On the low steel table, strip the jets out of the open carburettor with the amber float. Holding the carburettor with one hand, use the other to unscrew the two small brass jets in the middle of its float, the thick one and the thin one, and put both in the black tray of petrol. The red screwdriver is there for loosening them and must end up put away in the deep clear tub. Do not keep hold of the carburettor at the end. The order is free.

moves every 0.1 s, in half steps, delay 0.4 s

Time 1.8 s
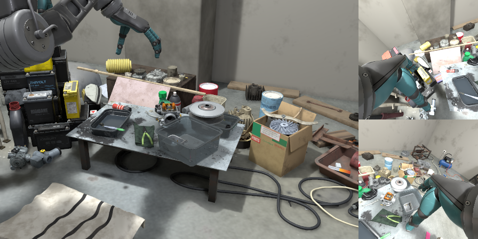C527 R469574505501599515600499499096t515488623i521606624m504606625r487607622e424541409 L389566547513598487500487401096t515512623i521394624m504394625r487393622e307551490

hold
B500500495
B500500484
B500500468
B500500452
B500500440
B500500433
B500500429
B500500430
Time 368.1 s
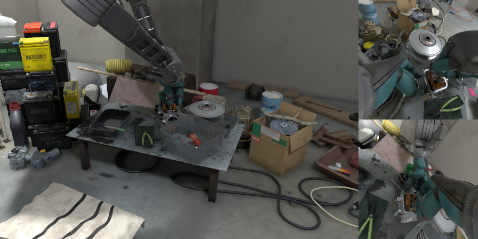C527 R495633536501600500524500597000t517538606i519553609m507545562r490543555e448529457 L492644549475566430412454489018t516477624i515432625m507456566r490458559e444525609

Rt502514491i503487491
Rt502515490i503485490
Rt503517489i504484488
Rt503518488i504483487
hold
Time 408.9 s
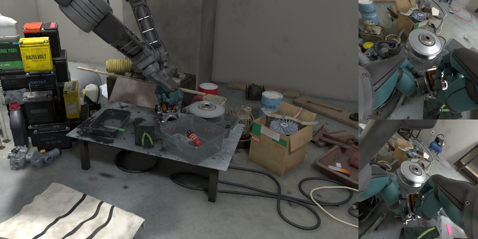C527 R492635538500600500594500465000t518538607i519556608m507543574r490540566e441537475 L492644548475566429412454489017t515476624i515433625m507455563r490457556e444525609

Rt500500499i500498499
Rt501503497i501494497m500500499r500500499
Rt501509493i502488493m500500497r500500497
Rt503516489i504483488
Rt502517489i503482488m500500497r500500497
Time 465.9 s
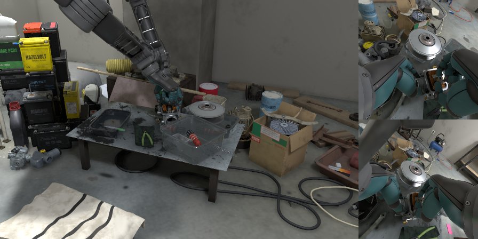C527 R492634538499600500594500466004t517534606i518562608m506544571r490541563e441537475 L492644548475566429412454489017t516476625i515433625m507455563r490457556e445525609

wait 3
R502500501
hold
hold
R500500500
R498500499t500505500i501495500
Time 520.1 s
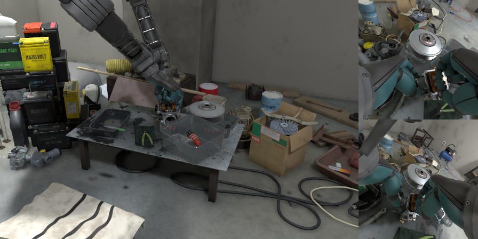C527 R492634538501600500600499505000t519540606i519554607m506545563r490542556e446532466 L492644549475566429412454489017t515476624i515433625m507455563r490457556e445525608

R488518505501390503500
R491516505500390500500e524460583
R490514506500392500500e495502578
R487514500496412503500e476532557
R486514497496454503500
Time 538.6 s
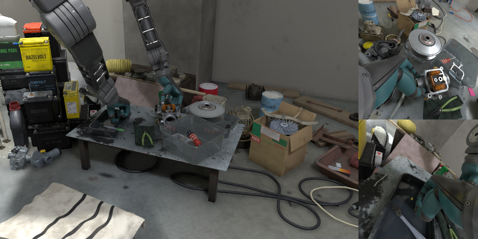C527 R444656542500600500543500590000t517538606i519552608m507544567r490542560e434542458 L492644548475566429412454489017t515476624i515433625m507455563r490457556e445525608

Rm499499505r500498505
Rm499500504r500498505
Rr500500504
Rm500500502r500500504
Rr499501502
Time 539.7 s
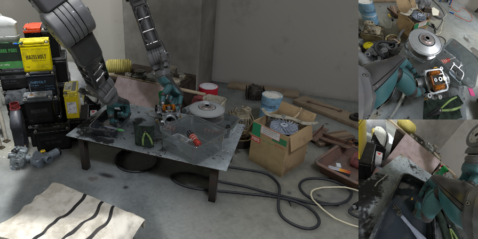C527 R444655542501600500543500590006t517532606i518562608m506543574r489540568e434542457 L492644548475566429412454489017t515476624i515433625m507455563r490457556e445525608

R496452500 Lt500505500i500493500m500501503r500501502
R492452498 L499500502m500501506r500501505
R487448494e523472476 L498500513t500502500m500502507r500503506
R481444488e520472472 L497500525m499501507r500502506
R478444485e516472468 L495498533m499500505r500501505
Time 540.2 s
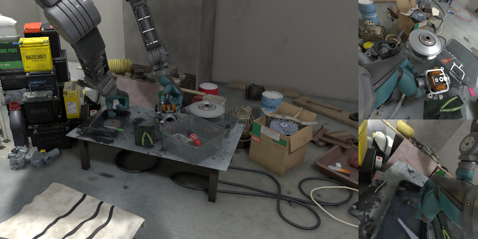C527 R443646543501600500543500590006t517532606i518562608m506543574r490540567e440536452 L492644549475566430412454489022t515479624i515430625m507455563r490457556e445525608

R477444484e514472467 L493492532
R476444481e511474468 L495476529m500500502
R476444481e509474469 L496458522m500500501r500500501
R481450484e507478472 L498444517
R486460488e505482480 L498436517
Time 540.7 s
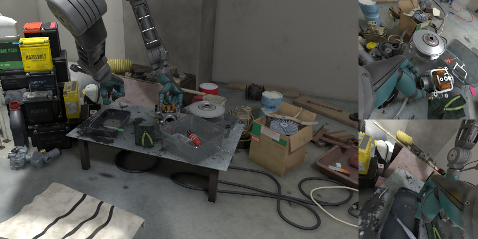C527 R439631540501600500543500590006t517532606i518562608m506543574r490540566e445529444 L491643554475566430412454489026t515482624i515425625m506457573r490460564e444524613

R490478493e503490490 L496432516
Re501496498 L495434515
L496442513
L497454510
L500474504
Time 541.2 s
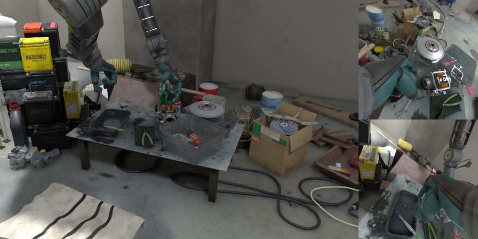C527 R433618536500600500543500591006t517532606i518562608m506543574r490540566e446524438 L490630560475566430412454488026t515482624i515425625m506457574r490460566e444513628

hold
L499498497
R500500500
hold
hold
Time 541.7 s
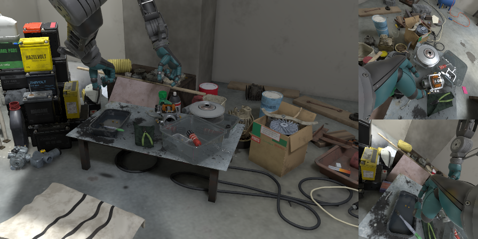C527 R433618536500600500542500591006t517532606i518562608m506543574r490540566e446524438 L490619562475566430412454488026t515482624i515425625m506457574r490460566e443505634

hold
L502502501
L501502503
hold
hold
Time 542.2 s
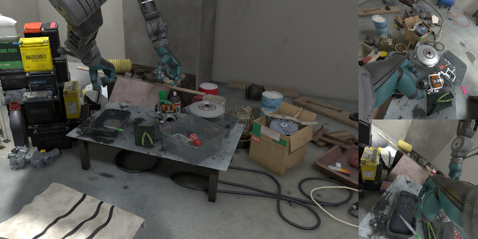C527 R433618536500600500542500591006t517532606i518562608m506543574r490540566e446524438 L490619562475566429412454489026t515482624i515425625m506457574r490460566e443505634

hold
hold
hold
hold
hold
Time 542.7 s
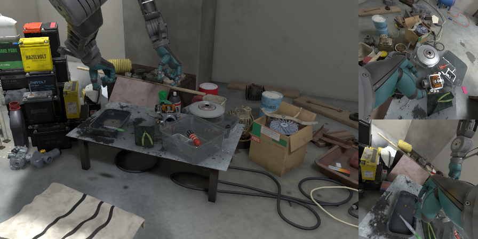C527 R433618536500600500542500591006t517532606i518562608m506543574r490540566e446524438 L490619563475566429412454489026t515482624i515425625m506457574r490460566e444505634

hold
hold
hold
hold
hold
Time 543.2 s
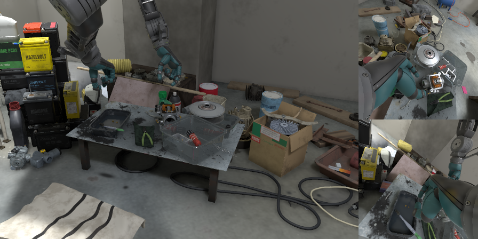C527 R433618536500600500542500591006t517532606i518562608m506543574r490540566e446524438 L490619562475566429412454489026t515482624i515425625m506457574r490460566e444505634

done
